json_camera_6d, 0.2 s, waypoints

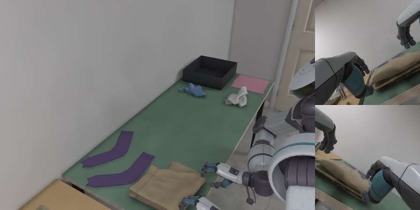R 242 350 1315, -55 44 71, -65 -76 -3, 45, tips 21 26 153, 29 90 154, 6 91 155. L 134 447 1170, -58 40 71, 61 79 5, 44, tips 21 -26 153, 30 -90 154, 6 -91 155. Base. Camera 1905, -2 -85 -52
{"right": {"position": [0.242, 0.350, 1.315], "rotation": [-0.528, 0.471, -0.707, -0.645, -0.764, -0.026], "gripper": 0.045, "thumb": [0.021, 0.026, 0.153], "index": [0.029, 0.090, 0.154], "middle": [0.006, 0.091, 0.155]}, "left": {"position": [0.134, 0.447, 1.170], "rotation": [0.536, -0.461, 0.707, 0.611, 0.790, 0.053], "gripper": 0.044, "thumb": [0.021, -0.026, 0.153], "index": [0.030, -0.090, 0.154], "middle": [0.006, -0.091, 0.155]}, "base": [0.000, 0.000, 0.000]}

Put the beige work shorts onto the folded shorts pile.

{"right": {"position": [0.238, 0.347, 1.316], "rotation": [-0.513, 0.481, -0.711, -0.677, -0.736, -0.010], "gripper": 0.045, "thumb": [0.021, 0.025, 0.153], "index": [0.029, 0.091, 0.154], "middle": [0.006, 0.091, 0.154]}, "left": {"position": [0.133, 0.448, 1.171], "rotation": [0.543, -0.452, 0.708, 0.609, 0.792, 0.038], "gripper": 0.044, "thumb": [0.021, -0.026, 0.153], "index": [0.030, -0.090, 0.154], "middle": [0.006, -0.091, 0.155]}, "base": [0.000, 0.000, 0.000]}
